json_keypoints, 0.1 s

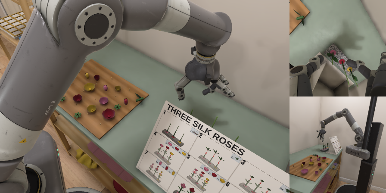R 687 116 202, 9 1 -100, 95 -32 8, 68, tips 0 -56 176, 30 125 157, 0 35 163, -30 124 158. Camera 268 -271 764, 31 60 -74, 91 -42 3
{"arm": {"points": [676.3, 114.3, 321.9, 645.1, 129.7, 199.0, 728.0, 101.9, 205.7], "thumb": [0.0, -55.9, 175.9], "index": [30.3, 124.5, 157.0], "middle": [0.0, 35.1, 163.3], "ring": [-30.3, 124.0, 157.7]}}

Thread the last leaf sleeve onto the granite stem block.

{"arm": {"points": [670.6, 134.4, 313.8, 646.6, 140.6, 191.3, 714.6, 126.9, 197.1], "thumb": [0.0, -44.9, 169.9], "index": [30.3, 124.6, 156.9], "middle": [0.0, 25.1, 160.3], "ring": [-30.3, 124.8, 156.4]}}
